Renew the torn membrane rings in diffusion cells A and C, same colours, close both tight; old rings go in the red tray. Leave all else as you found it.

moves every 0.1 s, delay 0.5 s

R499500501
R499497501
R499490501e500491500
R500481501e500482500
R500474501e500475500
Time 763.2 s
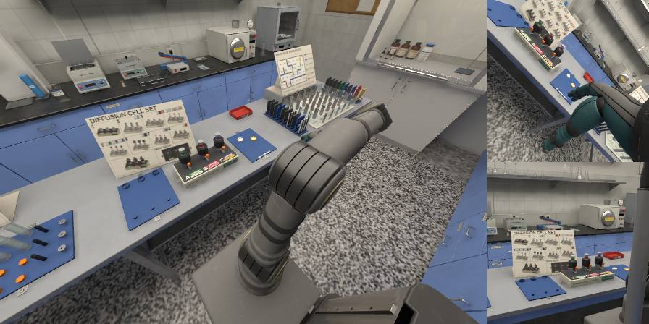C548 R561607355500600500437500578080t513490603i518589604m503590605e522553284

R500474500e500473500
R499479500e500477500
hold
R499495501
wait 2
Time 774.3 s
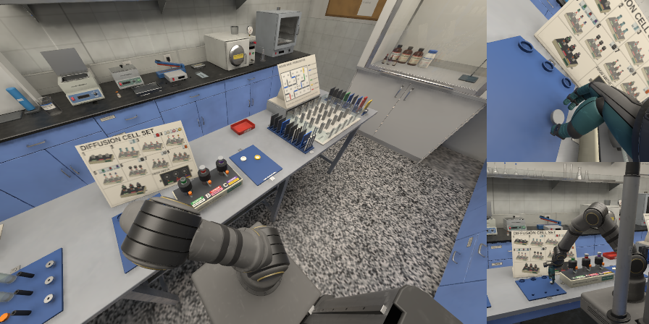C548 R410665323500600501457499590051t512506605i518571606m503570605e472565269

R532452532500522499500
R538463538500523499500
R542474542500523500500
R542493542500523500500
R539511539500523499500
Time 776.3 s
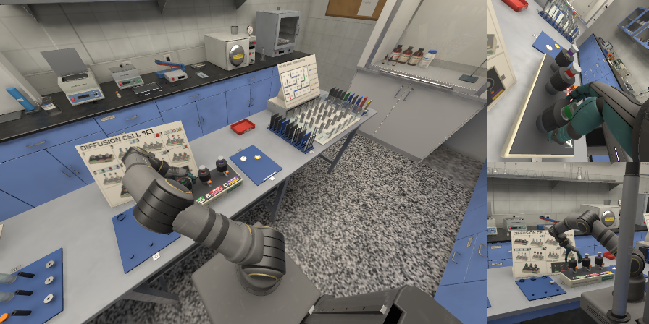C548 R434648348500600501600500494062t512502605i518577605m503577605e460581289

hold
R501500501500499500500t500503500i500494500m500495500
hold
R501500501500499500500m500495500
R500499500500499500500t500503500i500495500m500495500
R500499500500498500500t500503500i500499500m500495500
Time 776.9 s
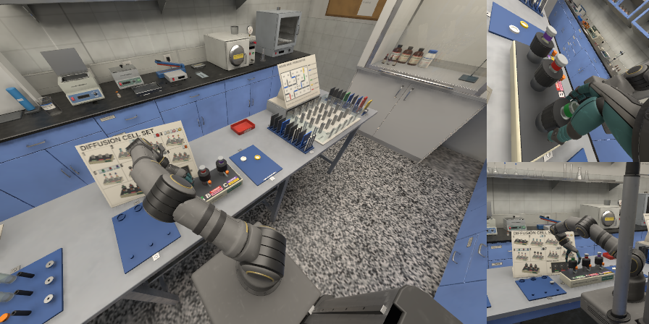C548 R434648348500600500598500479062t512502605i518577605m503577605e459585293

R500499500500497500500m500495500
R500500500500494500500t500503500m500501500
R500500500500490500500t500503500
R500500500500485500500t500504500
R501499500500478500500
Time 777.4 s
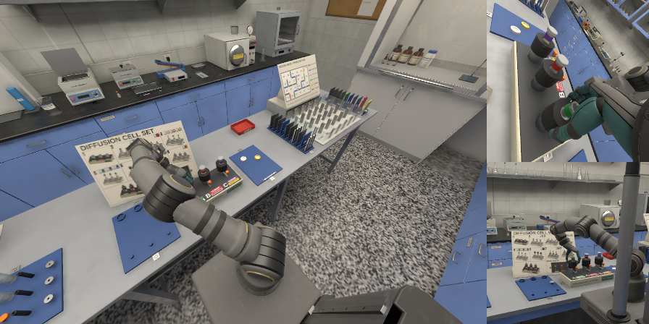C548 R434648348500600500598500481053t512505605i518571605m503571605e459585293

R501499500500464500500t500504500i500496500m500498500
R502499500500449500500t501516498i500488499m500494499
R502499500500438500500t502527494i500480497m501490498
R502499500500433500500t501530493i499479497m501489498
R502499500500432500500t496532491i500478496m501488498
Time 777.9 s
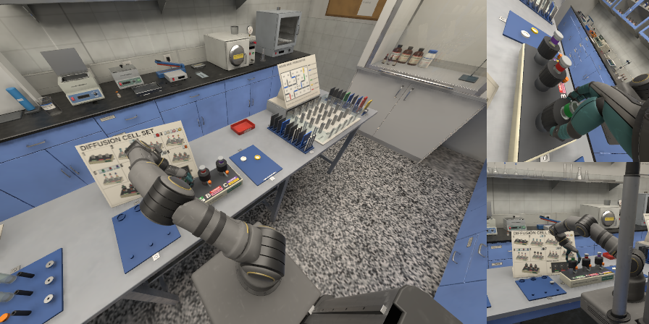C548 R434648348500600500600500497050t513509605i518572605m503572605e459582290

R502499501500431500500t494532491
R502499501500431500500t494532491
R503499501500431500500t496532491
R503500501500431500500
R503500501500434500500
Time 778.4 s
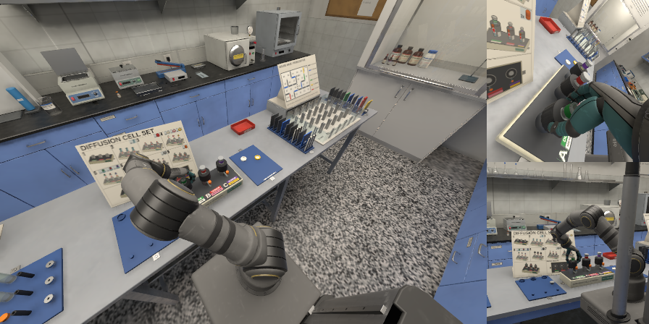C547 R435648349500600500571500571045t519511605i517568605m503568605e469568278

R504500501500444500500
R503500502500456501500
R503500503500466501500
R504500503500470500500
R504500504500471500500
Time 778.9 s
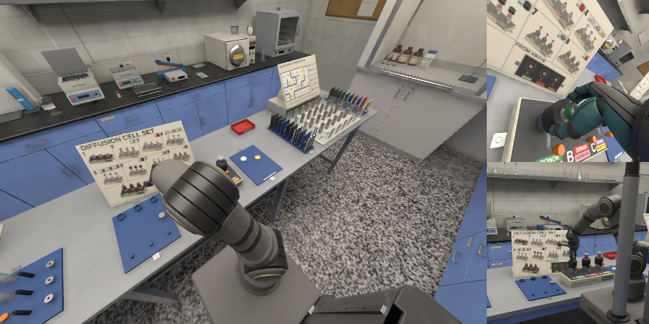C547 R434648349500600499480501598045t514510605i519567605m504568605e489556279

R503500504500471500500
R503500504500471500500
R502500504500470501500e513503521
R502499505499469501500e511505522
R501499505499460501500
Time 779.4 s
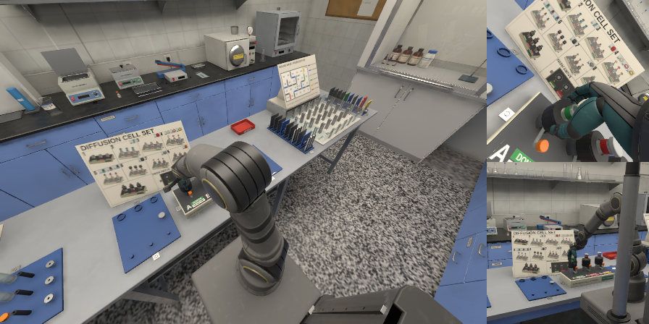C547 R434648348501600500429501571045t514510605i519567605m504568605e499554287

R501499505499449501500
R500499505499439501500
R500499505499434501500
R499499505499432501500
R499499505500432501500
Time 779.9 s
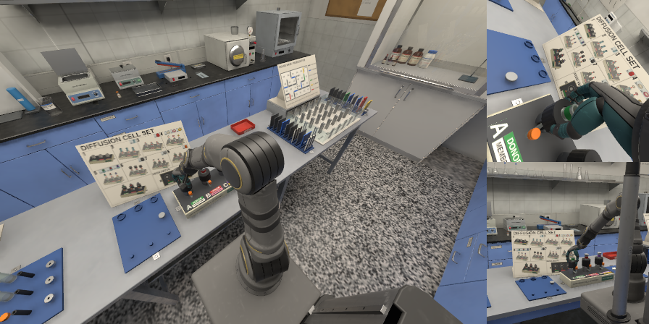C547 R434648348501600500405501530045t514510605i519568605m504568605e504555296

R498500504500432500500
R498500504500432500500
R498500503500432500500
R498500503500432500500t496533491m500490498
R498500502500439499500
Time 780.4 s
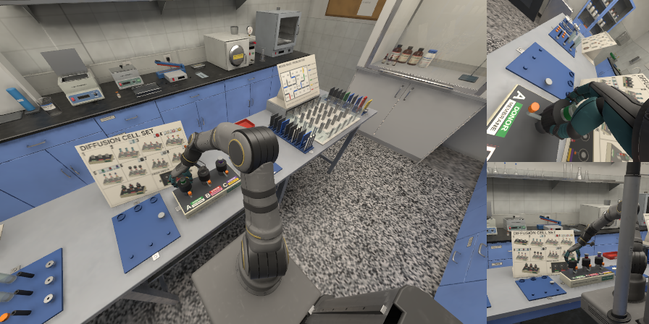C547 R434647348500600500420500440045t515510605i519567605m504568605e503565314

R499500502500448499500
R498499502500464499500
R498500501
R498500501500492500500
hold
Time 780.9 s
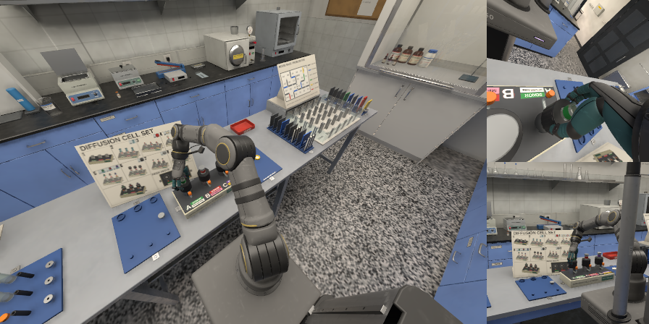C548 R434647348500600500501500400045t514510604i519568605m504569605e490581325

hold
hold
R497500500500501500500t499520497i498487499m500492499
Rt500503500i500498500m500499500
R497500500500503500500t500499500i500501500m500501500
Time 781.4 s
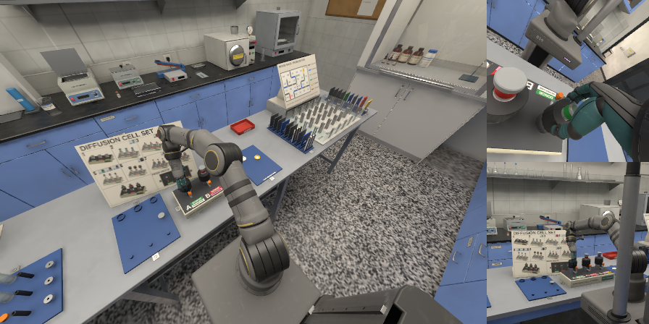C548 R435647348500600500525500403045t512511604i519568605m504569605e485586325

R498500500500506500500t500499500i500501500m500501500
R499500501500512500500t499499500i500501500m500502500
R500499501500520500500t499498500i500502500m500503500
R501499501500536500500t499492500i499507500m500507500
R501499500500551500500t499494500i498507500m499506500
R501499500500562501500t500496500i498504500m499502500
R501499500500567501500t500500499i499499500m499499500
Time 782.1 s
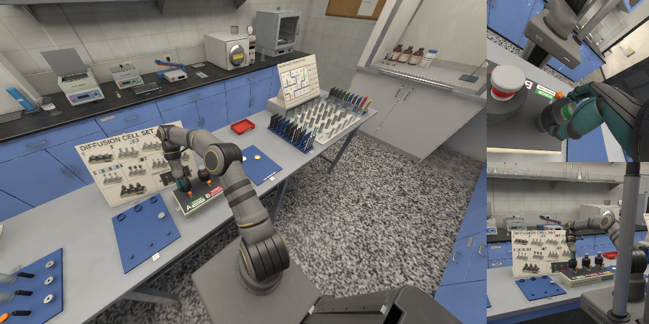C548 R434647348500600500519500402050t514508605i520571605m504571605e486585325

R501499501499569501500t500501500
R501499501499570501500
R501499501499570501500
R502500501500570500500
R502500501500569500500
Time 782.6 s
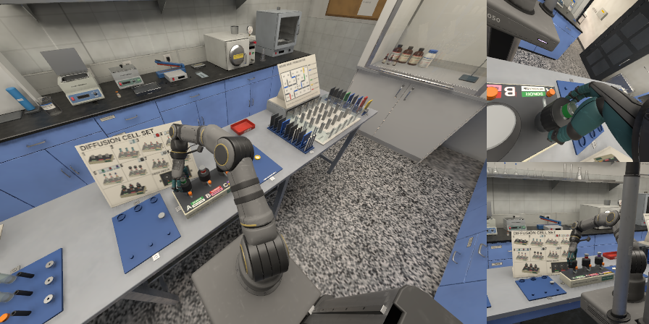C548 R434647348500600501462501407062t513502605i518578606m503577606e497574322

R502500501500567500500
R502500501500558501500
R502499501500548501500
R501499501500540500500
R500499500501536500500
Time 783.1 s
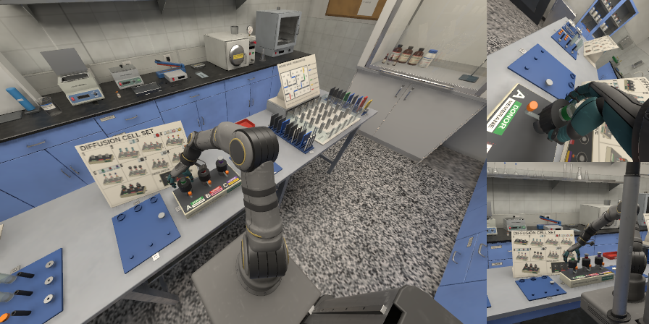C548 R434647348500600500402500481060t513503605i518576606m503576606e505559305

R499499500501533500500
R498498500501531501500
R499498501500529501500
R499498501500529500500
R500499501500535500500
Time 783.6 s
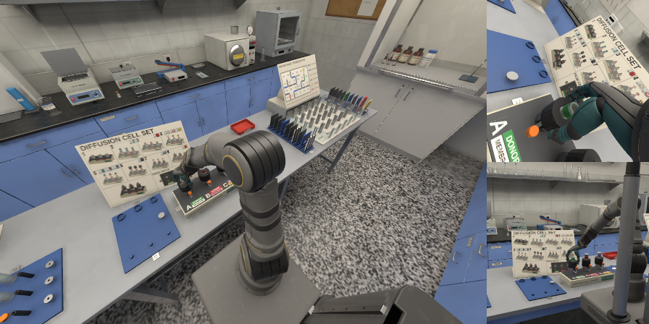C548 R435648348501600499416501554060t513503605i518576606m503576606e502554291

R500499502501546500500
R500498503502557500500
R500498503502564499500
R499498502502567499500e453522492
R499499500501569499500
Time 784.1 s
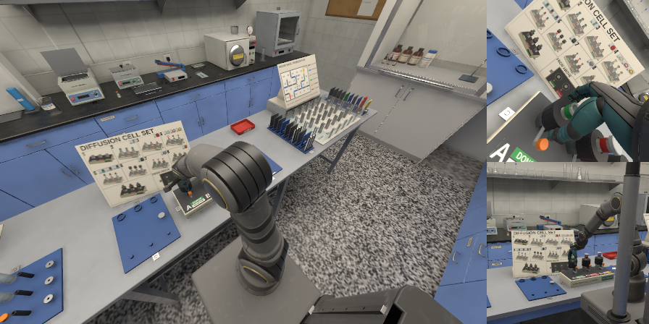C548 R434648348500600498450502587060t513503605i518576606m503576606e495554283

R500501499500569500500
R500502498500569500500
R500502499499569500500
R500502499499568500500
R500501499499566500500
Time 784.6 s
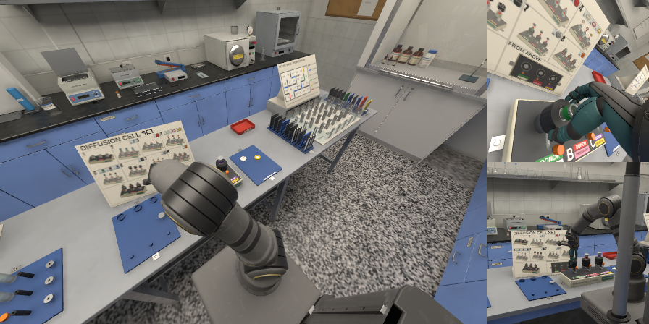C547 R435647349500600500525500597060t513503605i518576606m503576606e478561277

R500501499499560500500
R500501500498549500500
R500501500498530500500
R501501500
hold
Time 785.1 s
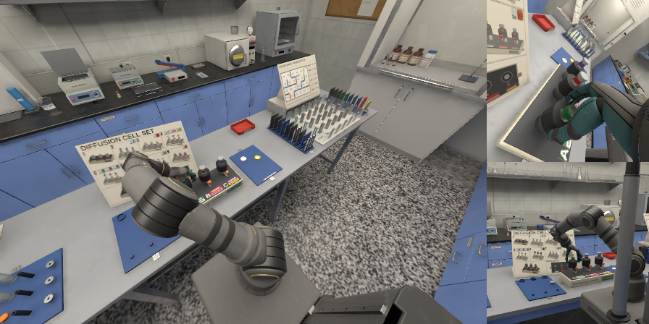C548 R435647349500600502597500524060t513503605i518576606m503576606e462577285

hold
hold
Rt500501500m500499500
R501500501500499500500t500504500i500496500m500495500
R501500501500497500500
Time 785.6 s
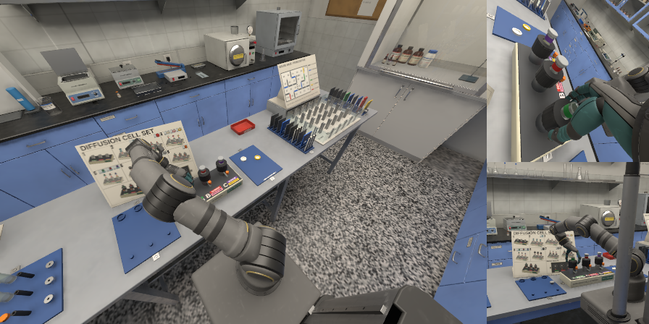C548 R434647348500600501598500481060t513503605i518576606m503576606e459584293

R500499500500495500500t500504500m500495500
R500499500500489500500t500504500i500496500m500495500
R500499499500480501500t500504500i500496500m500495500
R501499499500464501500t500504500i499500500m500500499
R501499500500449500500t500503500i500499500m500499499
R501499500500437500500t500510499i500494499m501496499
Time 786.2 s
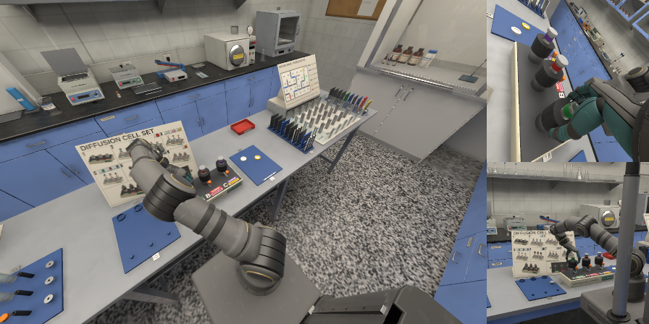C548 R435648348500600500599500484052t513507605i518572606m503571606e459584293

R502499500500432499500t500517498i500488499m501493499
R502499500500431499500t500519497i500488499m501492499
R502499501500430499500t500521497i499488499m500492499
R502499501500430500500
R502500501500430500500
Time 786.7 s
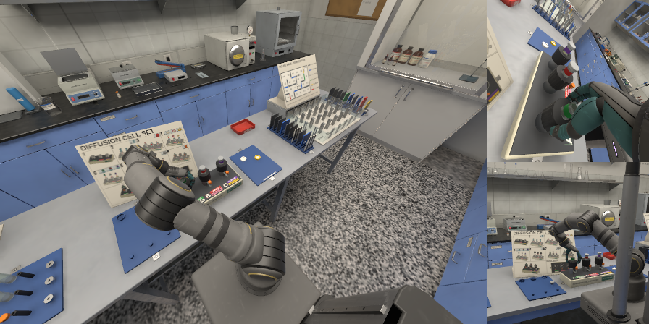C548 R435647348499600500590501543048t513509605i518570605m503570605e463575284

R502500501500431500500
R502500501500433500500
R502500501500443500500
R501500502500455501500
R501500502501465501500
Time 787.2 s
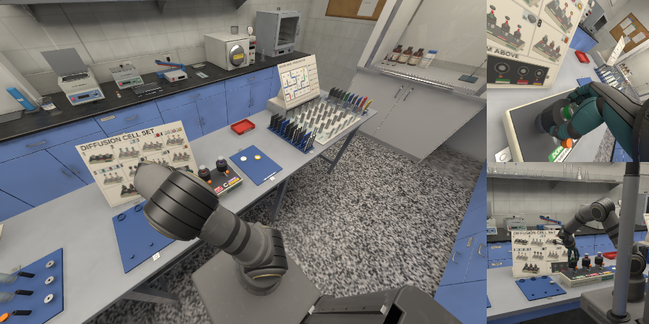C547 R435647349500600500523500597047t514509605i518568605m503568605e481559278

R501500502501470501500
R501500503500471500500
R501500503500471500500t498521497
R501500503500471500500
R501500503500471501500
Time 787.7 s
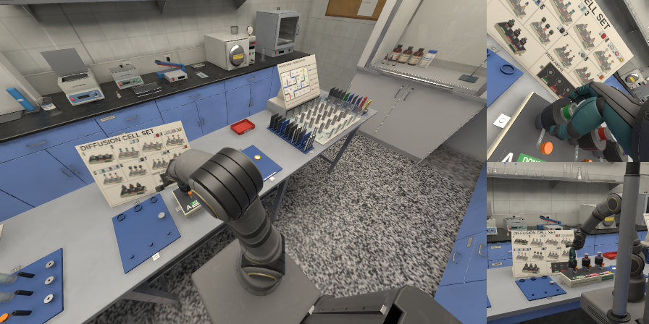C547 R434647348500600500445501584047t514509605i518569605m503568605e495554283

R500500503500471501500
R500500503499464501500
R499500503499451501500
R499499503499440501500
R499499503499433502500t497521496i500488499
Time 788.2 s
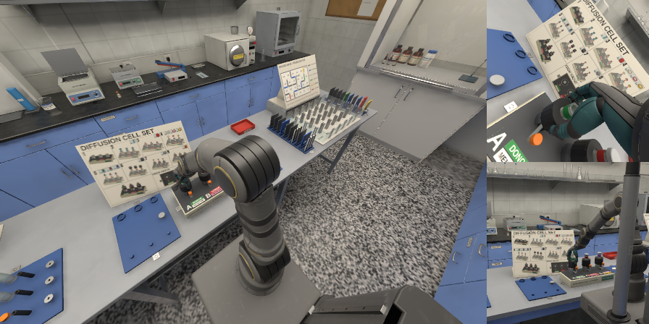C547 R435647349501600500416501555046t514509605i518569605m503568605e502554291

R499499503499431502500
R499500503500431501500
R499500502500431501500
R498500502500431500500
R499500502500431500500
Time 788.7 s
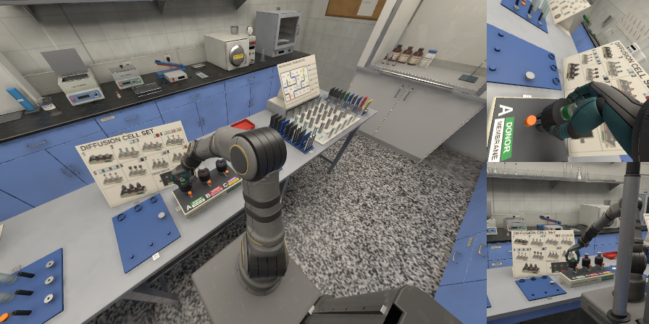C548 R434647348501600500402501483047t514509605i518568605m503568605e506559306

R499500501500431499500
R499500501500436499500
R500500501499444499500
R500500501499458499500
R500500501499475500500t496520497
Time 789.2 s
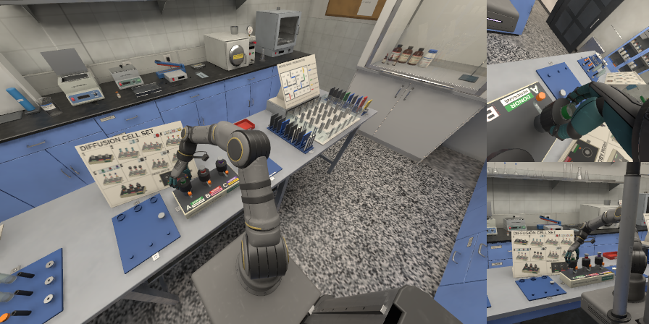C548 R434647348500600501451500413046t514509605i519569606m503568605e499575323

R500500501500489500500
hold
hold
Rt500519497
Rt500515498i500490499m500494499
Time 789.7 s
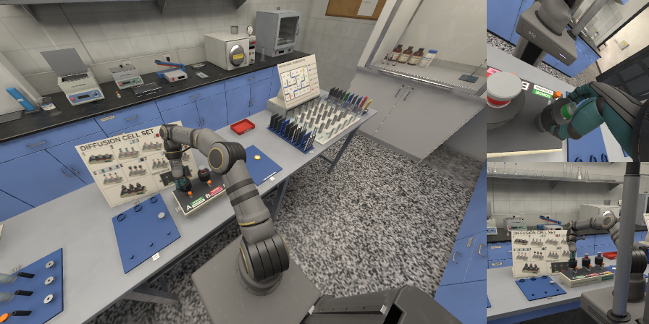C548 R434647348500600500523500403046t512510604i518570606m503569605e486587326

R499500500500501500500t500505500i500497500m500498500
R499500500500503500500t500499500i500501500m500501500
R500500500500509500500i500501500m500501500
R500500500500519500500t499498500i500502500m500502500
R501500501500536500500t499498500i500502500m500502500
R501499501500551500500t500494500i499505500m500505500
R501499501500562500500t501495500m500504500
